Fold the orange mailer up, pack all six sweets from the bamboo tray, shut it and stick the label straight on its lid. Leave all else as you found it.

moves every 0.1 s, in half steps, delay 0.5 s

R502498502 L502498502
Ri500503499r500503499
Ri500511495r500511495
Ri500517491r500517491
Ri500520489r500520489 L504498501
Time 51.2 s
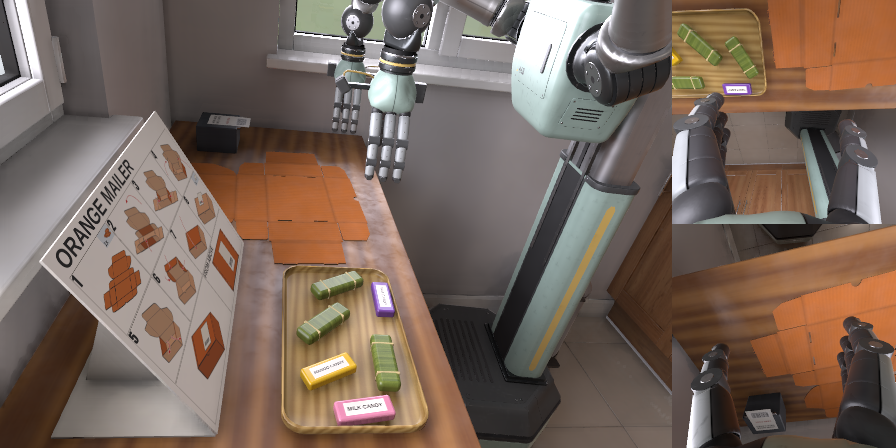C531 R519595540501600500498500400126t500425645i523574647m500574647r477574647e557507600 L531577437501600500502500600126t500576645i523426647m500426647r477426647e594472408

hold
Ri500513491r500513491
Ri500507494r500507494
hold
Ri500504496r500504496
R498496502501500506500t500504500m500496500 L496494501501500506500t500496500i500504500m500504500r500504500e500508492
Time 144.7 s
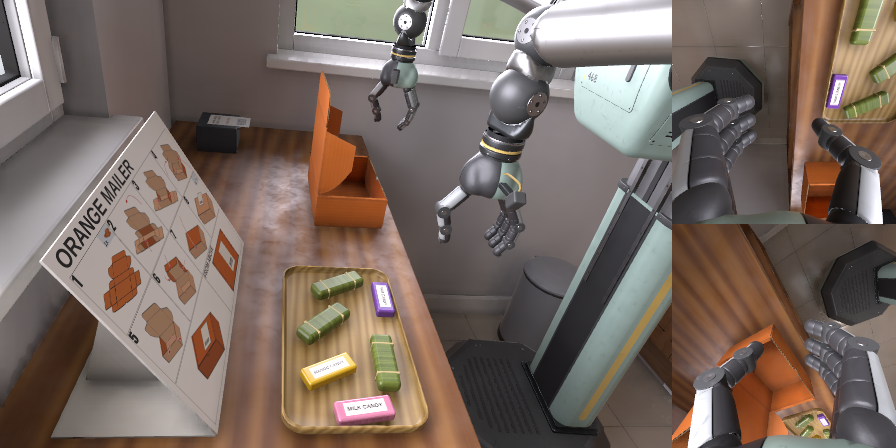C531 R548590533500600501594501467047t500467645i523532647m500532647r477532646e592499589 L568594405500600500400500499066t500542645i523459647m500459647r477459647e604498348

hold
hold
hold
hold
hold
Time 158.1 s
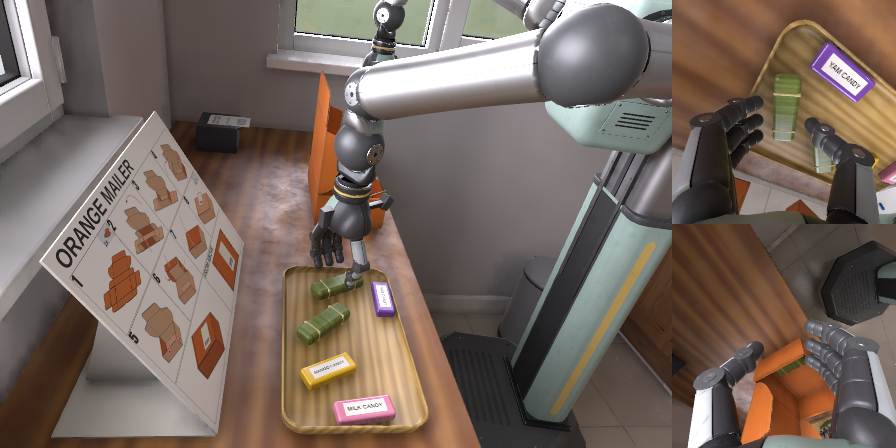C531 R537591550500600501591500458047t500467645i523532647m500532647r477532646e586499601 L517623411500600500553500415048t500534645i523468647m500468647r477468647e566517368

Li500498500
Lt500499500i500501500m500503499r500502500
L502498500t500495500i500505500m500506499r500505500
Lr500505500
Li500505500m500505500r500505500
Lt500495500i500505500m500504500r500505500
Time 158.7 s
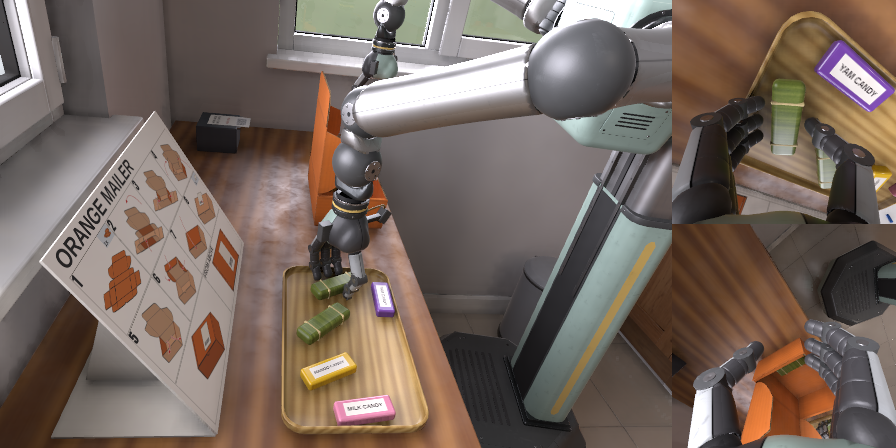C531 R537591550500600501591500458047t500467645i523532647m500532647r477532646e586499601 L517628411500600500553500415048t500534645i523470646m500468647r477468647e566519368

Lt500495500i500505500m500504500r500505500
Li500505500m500504500r500505500
Lt500498500i500505500m500504500r500505500
Lt500501500i500499500m500504500r500505500
Li500499500m500504500r500501500
Lt500496499i500502499m500501500r500501499
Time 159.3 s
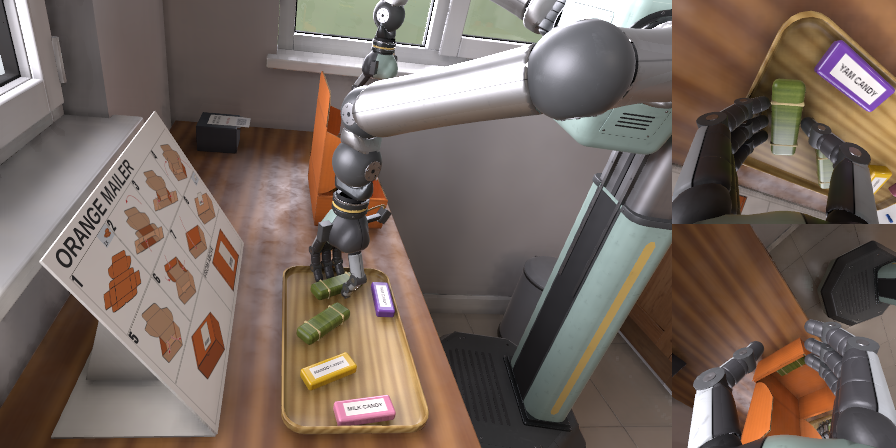C531 R537591550500600501591500458047t500467645i523532647m500532647r477532646e587499601 L517628411500600500553500415035t500528645i523477646m500475646r477475647e566519368

Lt500490498i500505499m500501500r500503499
Lt500485496i500508498m500504499r500506498
Lm500505498r500507498
Li500508498m500506498
Lt500487496r500508498
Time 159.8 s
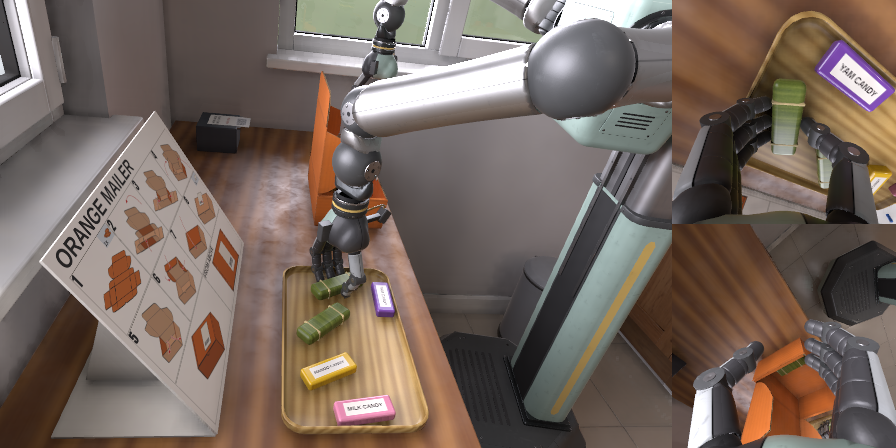C531 R537591550500600501591500458047t500467645i523532647m500532647r477532646e587499601 L517628411500600500553500415031t500527645i523479647m500478647r477478647e566519368

Lm500506498
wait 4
L502498500
hold
hold
L504478501
L508456509
L516438532500504500500e499466504
L528430554498508498500e489460518
L539436580494512499500e476466537
L548458595493512497500e465476555
L551472605495514497500e460468572
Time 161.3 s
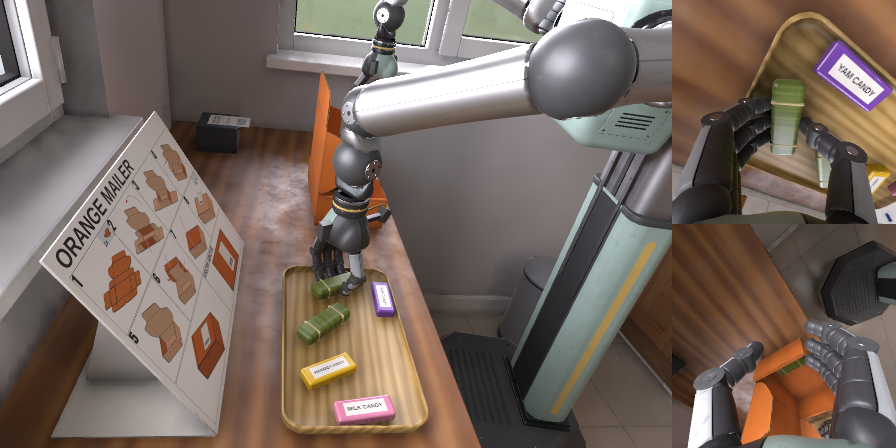C531 R537591550500600501591500458047t500467645i523532647m500532647r477532646e587499601 L518625411500600500553500415029t500526645i523479647m500479646r477479647e567517367

L554476606495514497500e460468580
L556478606493514497500e460470593
L556478608493514497500e464464604
L553478604495516497500e472464607
L549476603493518497500e477476610
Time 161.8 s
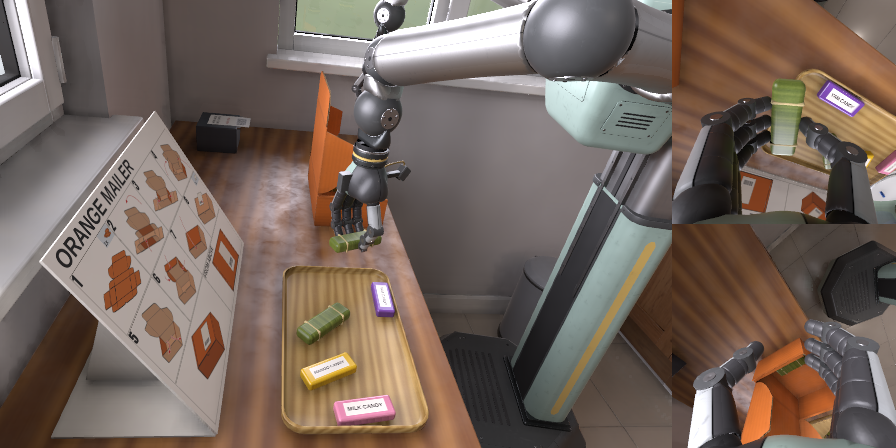C531 R538591550500600501591500458047t500467645i523532647m500532647r477532646e587500601 L527611430501600496545496411029t500526645i523479647m500479646r477479647e561508378

L523474606493522497500e486472624
L490476603493522495500e497466633
L451484588491520497500e504482625
L426502572493520497500e504508613
L431542543496514499500
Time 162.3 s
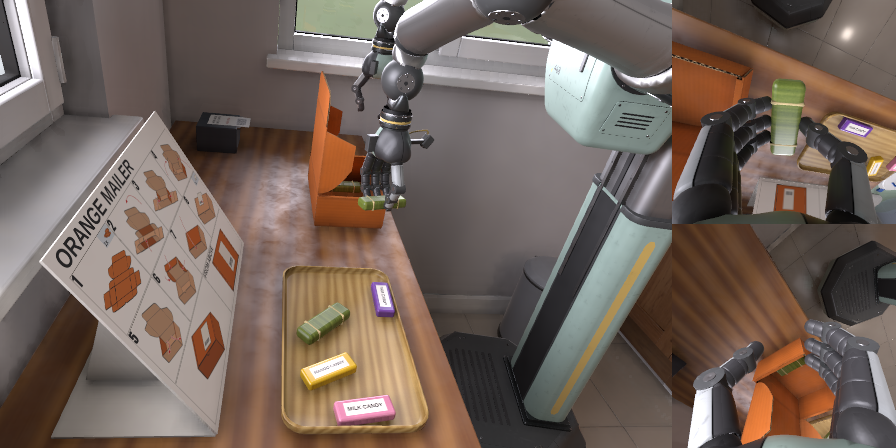C531 R537591550500600501591500458047t500467645i523532647m500532647r477532646e586499601 L541605459502599490532490406029t500526645i523479647m500479646r477479647e552499405

L446580518498508500500
L469592499
L488582490
L499562486
L504544489
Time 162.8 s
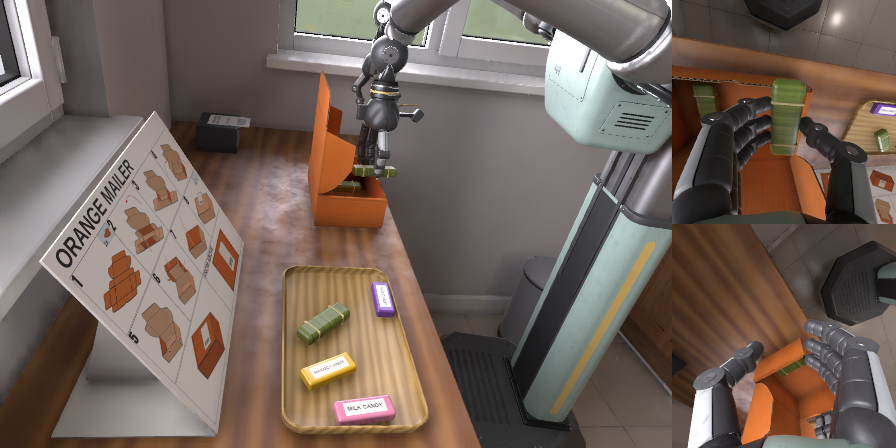C531 R537591550500600500591500458047t500467645i523532647m500532647r477532646e586499601 L531603483503598482513482403029t500526645i523479647m500479646r477479647e552498437

L503528491
L501518494
L501508496
hold
hold
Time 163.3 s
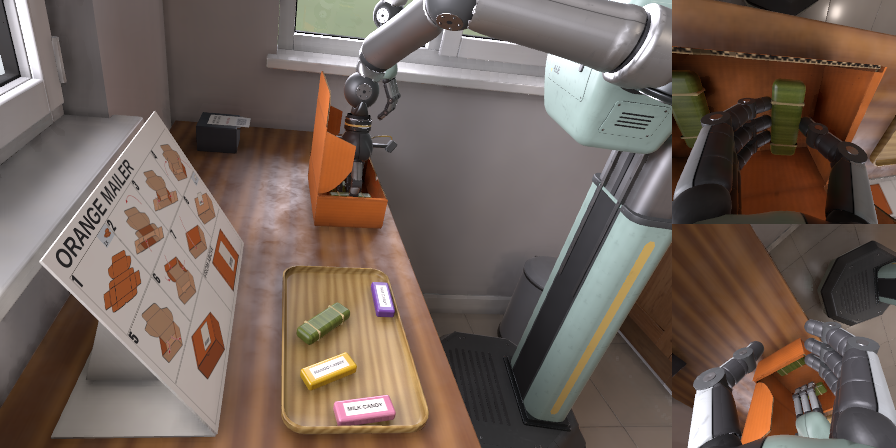C531 R537591550500600500591500458047t500467645i523532647m500532647r477532646e587499601 L525624483502598481511481402029t500526645i523479647m500479646r477479647e550512441

Lt500490497i500506498m500505499r500505499
Lt500497500i500502500m500502500r500502500
L502496498t500501500i500499500m500499500r500499500
hold
L502496498t500501500i500499500m500499500r500499500
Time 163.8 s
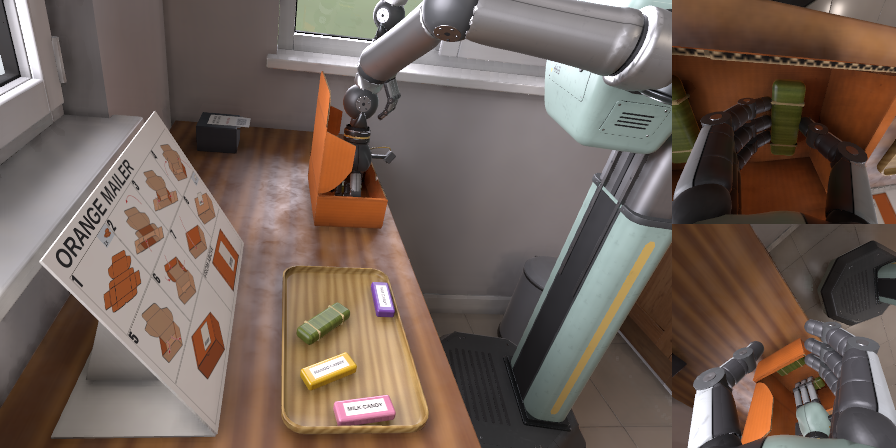C531 R537591550500600500591500458047t500467645i523532647m500532647r477532646e587499601 L525628483502598481511481402029t500526645i523479647m500479646r477479647e550514441

L502492500i500499500m500499500r500499500
L505468503t500503500i500497500m500497500r500497500
L507440505t500507500i500492500m500493500r500492500
L521412502502494502500i500491500m500492500r500491500
L537398493502486502500t500504500m500493500
L562408475504478501500e505440436
L577434452507472503500e510438419
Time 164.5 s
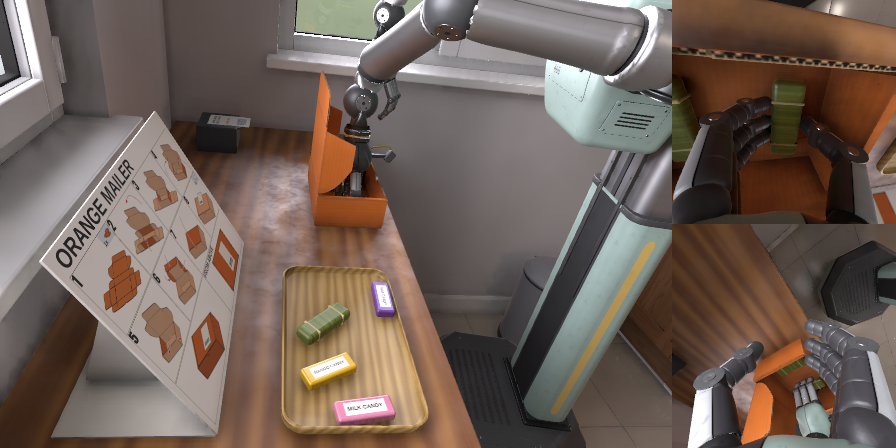C531 R537591550500600500591500458047t500467645i523532647m500532647r477532646e586499601 L525626483502598481511481402033t500528645i523477647m500477647r477477647e550512440

L562464418507470503500e510454399
L537490390506474501500e511482380
L509512379506480499500e513506380
L490522376504482499500e517524381
L476526380502484502500
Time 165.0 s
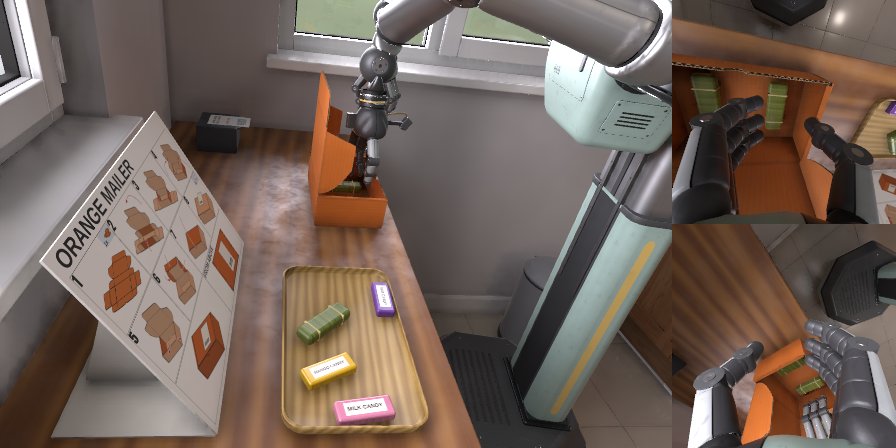C531 R537591550500600500591500458047t500467645i523532647m500532647r477532646e586499601 L535604480502599484523484404047t500533645i523468647m500468647r477468647e551495426

L471530381502486502500
L467530384502488502500
L465530386502490502500
L463530387502490502500
L462528389502488502500
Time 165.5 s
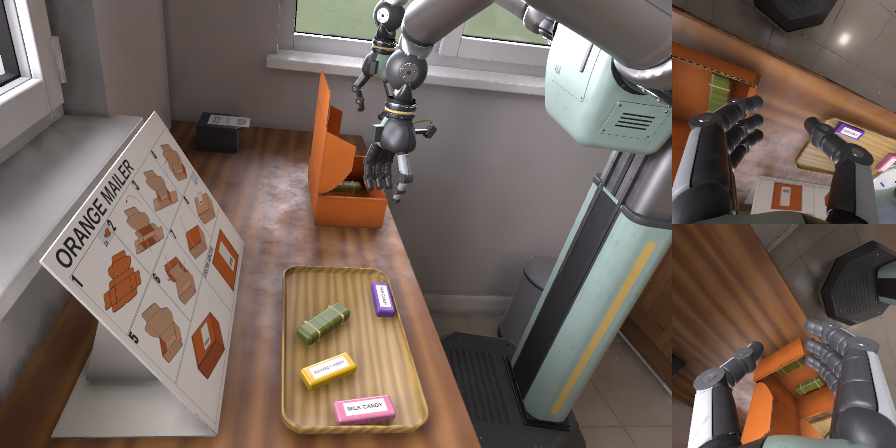C531 R537591550500600500591500458047t500467645i523532647m500532647r477532646e587500601 L539604451503599490543490410048t500533645i523468647m500468647r477468647e556496393

L457524388503484504500e534542441
L456520388503482504500
L450510393505476503500
L446500404505472505500
L452502427505474505500e508522488
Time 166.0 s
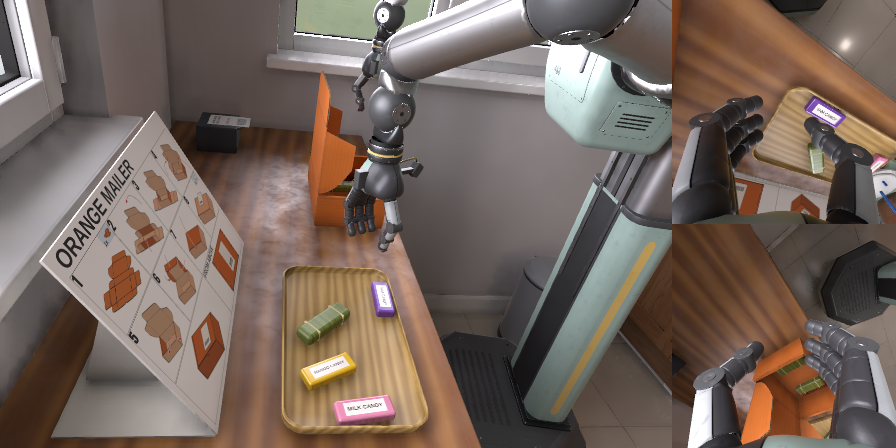C531 R537591550500600500591500458047t500467645i523532647m500532647r477532646e587500601 L530613419503600494553493415048t500533645i523468647m500468647r477468647e566504371

L463506452505482503500e496524501
L479504475502490502500e494516503
hold
hold
hold
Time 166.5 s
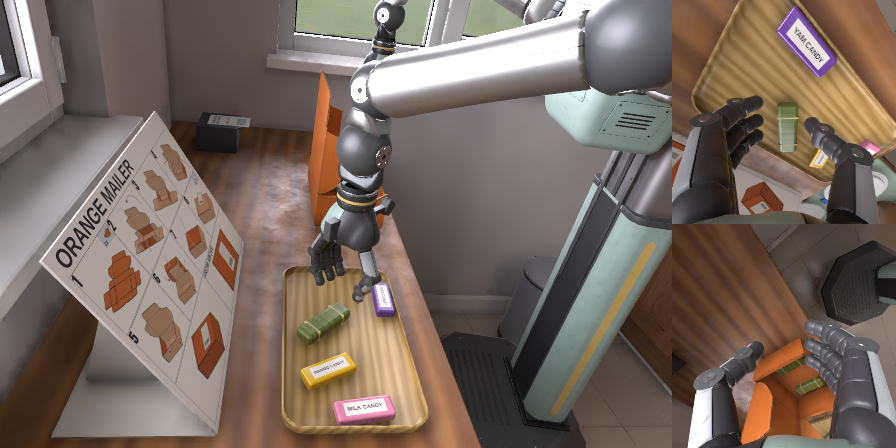C531 R537591550500600501591500458047t500467645i523532647m500532647r477532646e587499601 L516616391501600499570498428048t500533645i523468647m500468647r477468647e574512360

L502498502
hold
L502506502498502500500
L500518502498504500500
L500528502500504500500
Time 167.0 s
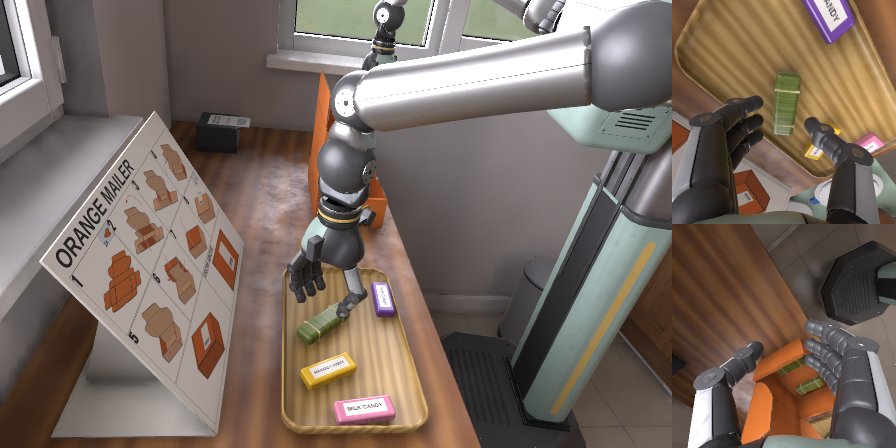C531 R537591550500600501591500458047t500467645i523532647m500532647r477532646e586499601 L512618386500600501574500433048t500533645i523468647m500468647r477468647e574513360

L502530502
L504530501
L502528500
L502522500
L502508502
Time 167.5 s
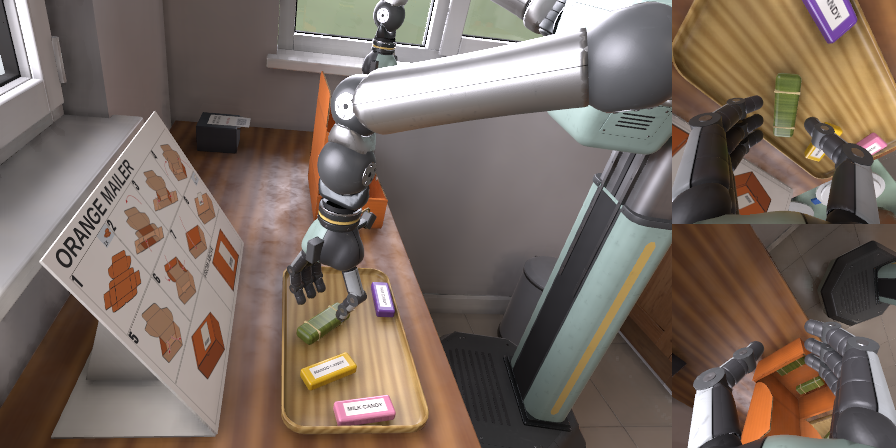C531 R537591550500600501591500458047t500467645i523532647m500532647r477532646e586499601 L511620386500600500573500432048t500533645i523468647m500468647r477468647e572515361

hold
hold
hold
L502498500t500496500i500504500m500504500r500504500
Lt500494500i500506500m500505500r500506500
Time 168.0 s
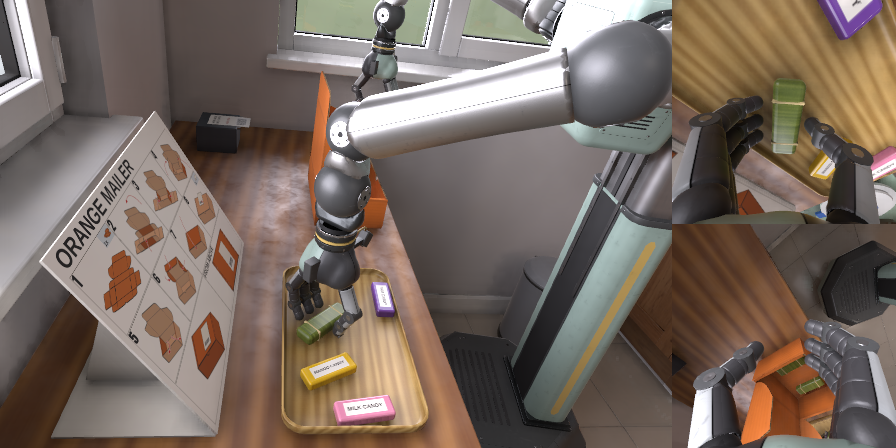C531 R537591550500600501591500458047t500467645i523532647m500532647r477532646e586499601 L511628387500600500573500431048t500533645i523468647m500468647r477468647e571519362

Lm500505500
Lt500494500i500506500m500505500r500506500
Lt500494500i500506500m500505500r500506500
Lt500494500i500506500m500505500r500506500
Lt500494500i500506500m500505500r500506500
Lt500499499i500501499m500505500r500501499
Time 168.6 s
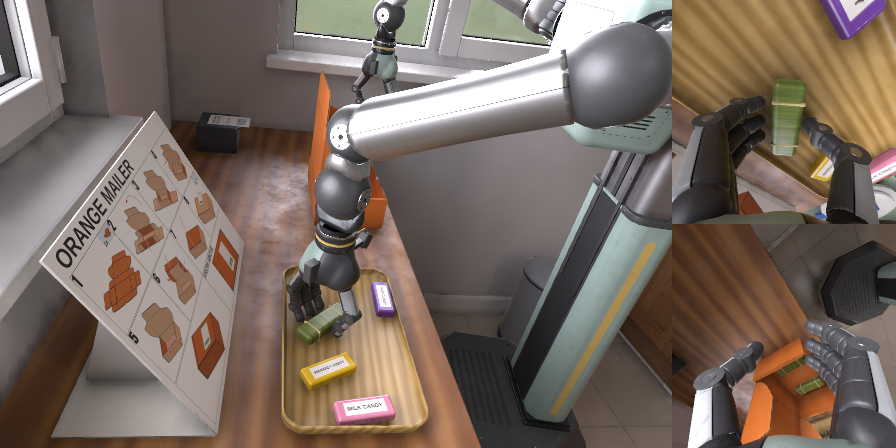C531 R537591550500600501591500458047t500467645i523532647m500532647r477532646e586499601 L511628387500600500573500431040t500529645i523472647m500472647r477472647e571519362

Lt500496499i500503499m500501500r500503499
Lt500490497i500505498m500503499r500505498
Lt500485495i500507498m500505498r500507498
Lt500484495i500508498m500506498r500508498
hold
Lt500486495
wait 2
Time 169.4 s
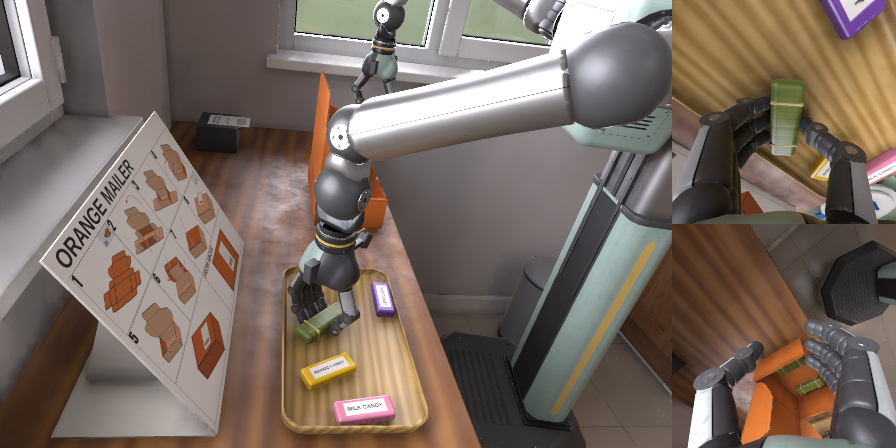C531 R537591550500600501591500458047t500467645i523532647m500532647r477532646e586499601 L511628386500600500573500431030t500525645i523477647m500477647r477478647e571519362

L503478504
L506456511
L518434531500504500500
L532426555500510500500e508462497
L545436579500516500500e501468504
L552454594500518500500e490478514
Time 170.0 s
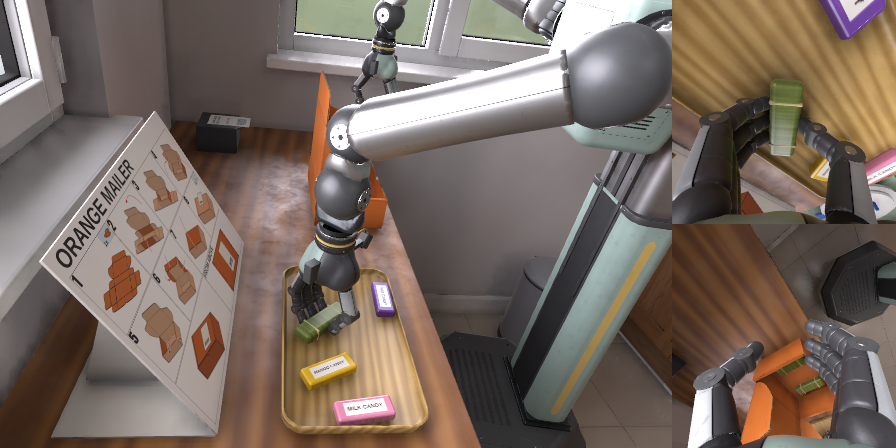C531 R537591550500600501591500458047t500467645i523532647m500532647r477532646e586499601 L512628386500600500573500431029t500524645i523477647m500477647r477477647e572518362

L555470602500518498500e482482522
L554480606500518498500e471484534
L552484609500516500500e465488543
L549484613500516500500e459490552
L544486610502516498500e454492563
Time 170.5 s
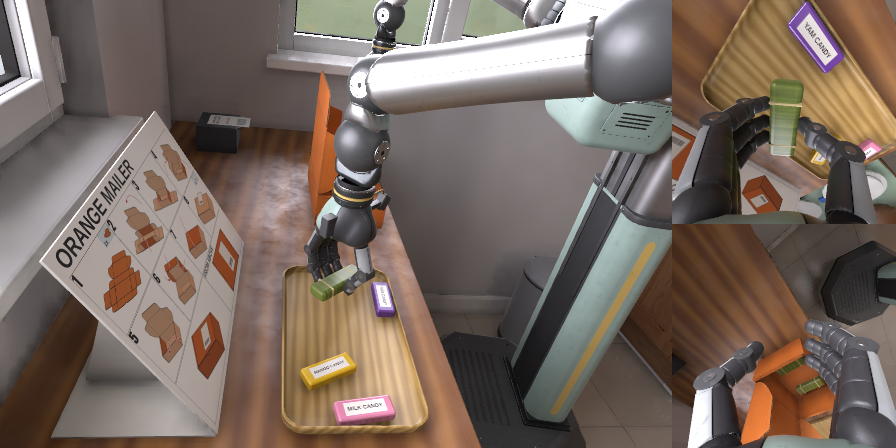C531 R538591550500600501591500458047t500467645i523532647m500532647r477532646e587499601 L519612401499600500566500425029t500524645i523477647m500477647r477477647e574510361

L539486613502516498500e454492569
L533486616502516500500e452488586
L527486617500518500500
L521486616500518500500
L515488615502518500500
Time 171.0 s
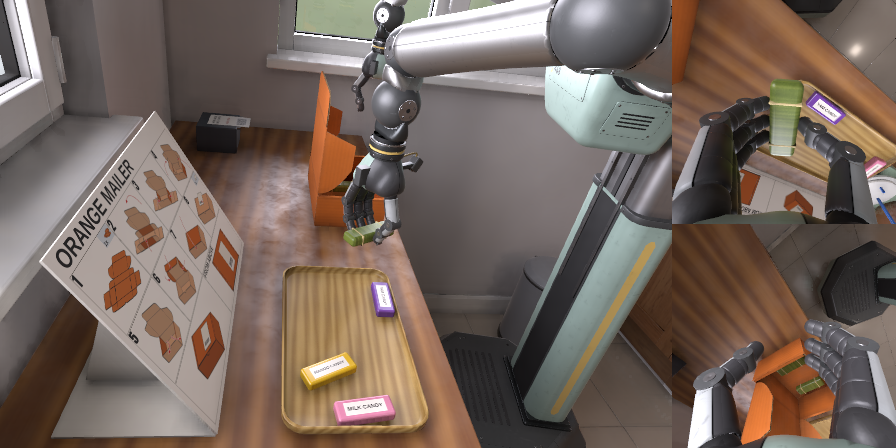C531 R537591550500600501591500458047t500467645i523532647m500532647r477532646e586499601 L532607430500600499553500415029t500524645i523477647m500477647r477477647e564506373

L503488619502520500500t500487496m500507498e474478614
L486490616502522500500e483472621
L462494606502528502500e490486616
L443506589502528502500
L438538572502524502500
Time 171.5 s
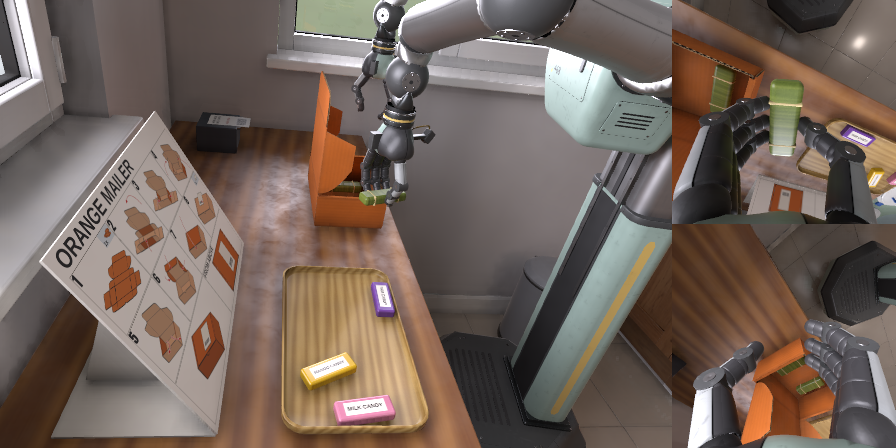C531 R537591550500600501591500458047t500467645i523532647m500532647r477532646e586499601 L539604462500600499539499408029t500524645i523477647m500477647r477477647e553504398

L450574548500516500500
L468588526500510500500
L485582509
L496564499
L501542496
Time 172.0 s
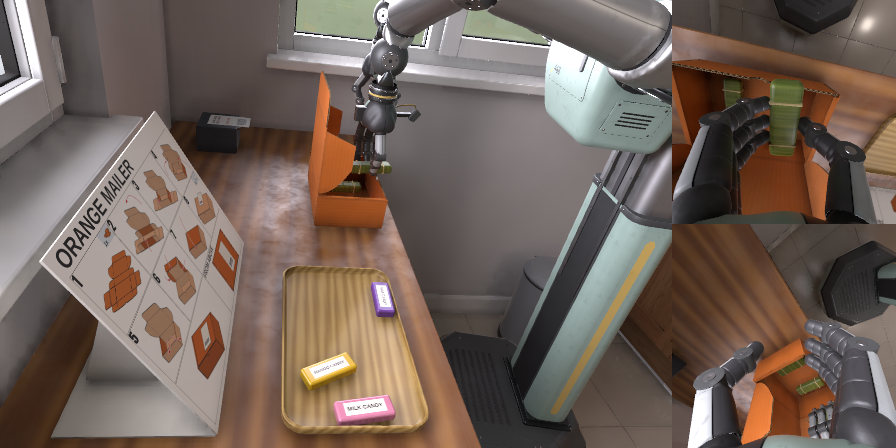C531 R538591550500600500591500458047t500467645i523532647m500532647r477532646e586499601 L530604491500600500517500401029t500524645i523477647m500477647r477477647e550503428

L501526496
L502518498
L502510498
hold
hold
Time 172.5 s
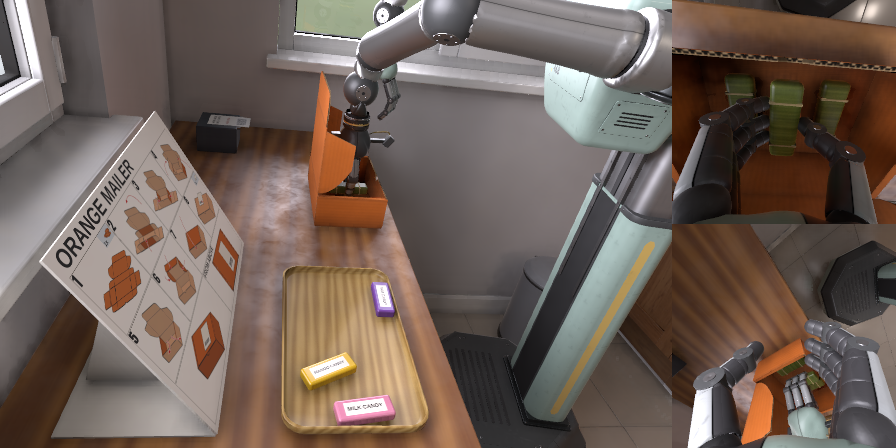C531 R537591550500600500591500458047t500467645i523532647m500532647r477532646e587499601 L523625497501600500510500401029t500524645i523477647m500477647r477477647e549517437

L502500500
Lt500490497i500506498m500505498r500506498
Lt500497499i500502499m500502499r500502499
L504498497t500501500i500499500m500499500r500499500
hold
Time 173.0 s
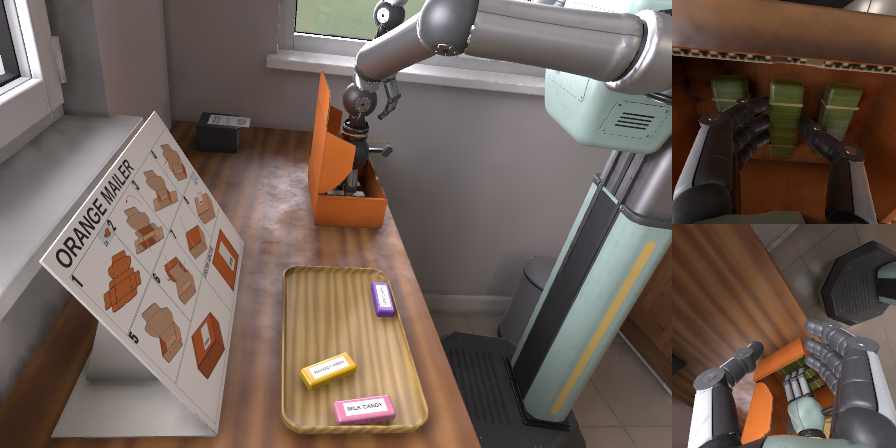C531 R537591550500600500591500458047t500467645i523532647m500532647r477532646e587499601 L523628496500600500510500401029t500524645i523477647m500477647r477478647e549518437

L502496498i500499500m500499500r500499500
Lt500501500i500499500m500498500r500498500
L502490500t500503500i500497500m500496500r500496500
L504468497t500507500i500494500m500493500r500492500
L509442492500498502500t500508500i500493500m500493500r500492500
L525416479500494500500t500505500
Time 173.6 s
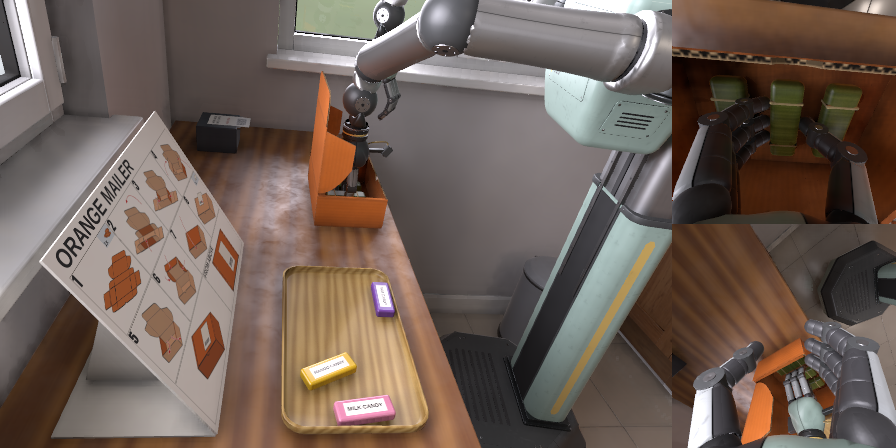C531 R537591550500600500591500458047t500467645i523532647m500532647r477532646e587499601 L523628496500600500510500401032t500526645i523476647m500476647r477477647e549518437

L540400464500490500500
L556404447500486500500r500499500e506438430
L565422431500484498500e510446421
L555446411500486498500
L537468392500486498500
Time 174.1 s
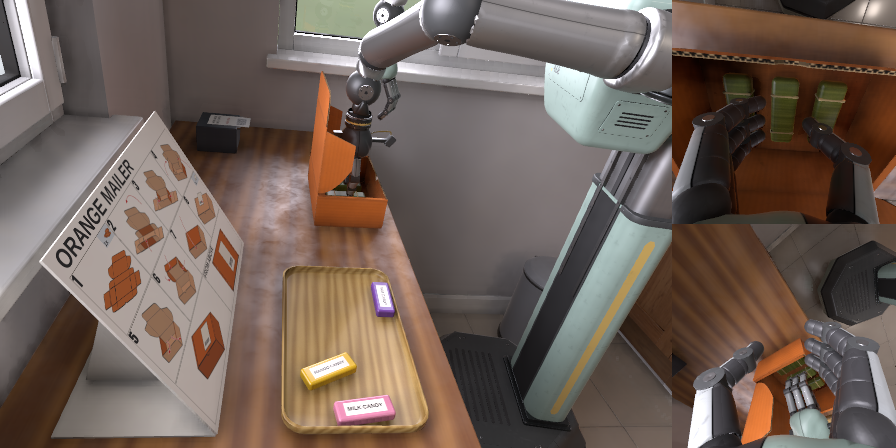C531 R537591550500600500591500458047t500467645i523532647m500532647r477532646e587499601 L525617495500600500512500401046t500533645i523469647m500469647r477469647e548511432

L521486378500488498500
L508500375500490498500e531500391
L498508376498490498500e535504400
L492514375498490498500e541510401
L486516375500492500500e548516404
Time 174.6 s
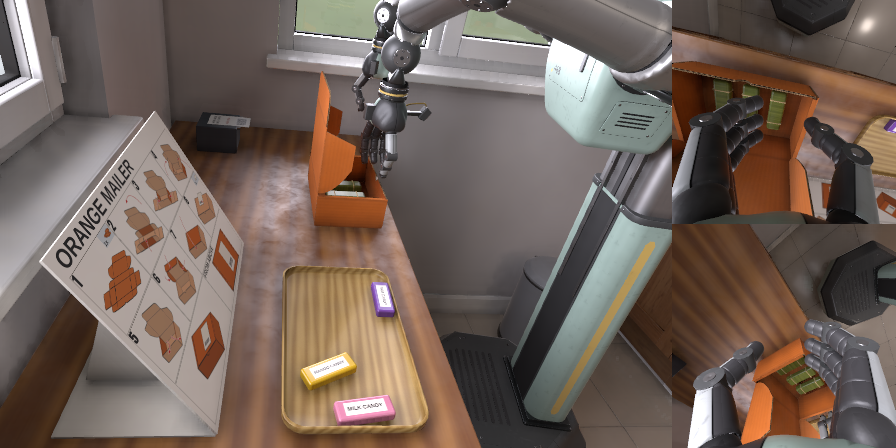C531 R538591550500600500591500458047t500467645i523532647m500532647r477532646e587499601 L539598474499600501525501403047t500533645i523468647m500468647r477468647e552499406

L484518375500494500500e551518412
L480520380498492500500e549520424
L478520380498492500500e549520434
L474520379498492500500e550520440
L471518383498492500500e544518451
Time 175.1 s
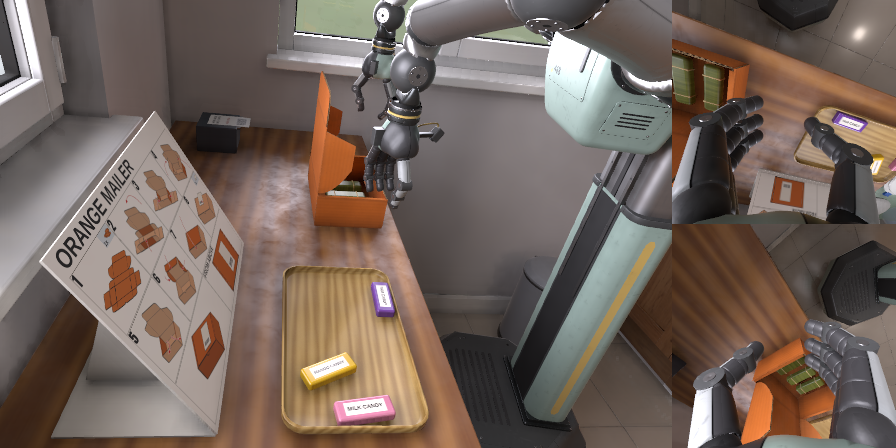C531 R537591550500600500591500458047t500467645i523532647m500532647r477532646e587499601 L538600440500600501534501406047t500533645i523468647m500468647r477468647e563501376

L469518382498490500500e540516460
L465520384500490500500
L459520385500490500500
L455522386498490502500
L456522392498490502500
